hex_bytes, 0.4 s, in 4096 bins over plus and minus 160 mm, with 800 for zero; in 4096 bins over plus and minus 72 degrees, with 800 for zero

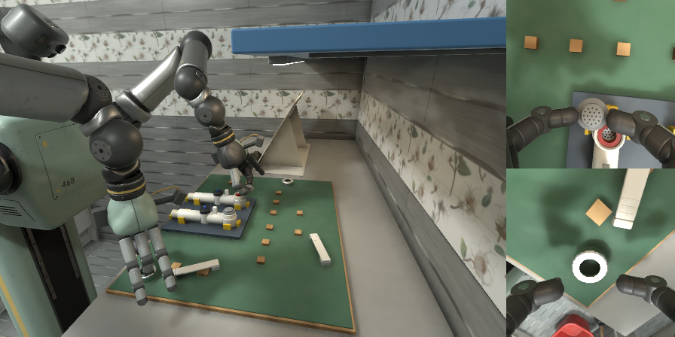R -216 351 411, 1 100 0, 55 0 -83, 44, tips 0 -32 129, 23 103 129, 0 30 131, -23 98 133. L -17 329 678, 39 92 2, -18 10 -98, 22, tips 0 22 129, 23 -83 143, 0 -18 131, -23 -83 143. Base. Camera 397, -1 37 93, 100 2 0

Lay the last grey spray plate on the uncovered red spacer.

7FF803801800800800A5D8008008008008008008008008008008008007278A87748087FB7DDF0480080080080080A7F9800800800800800800800800800
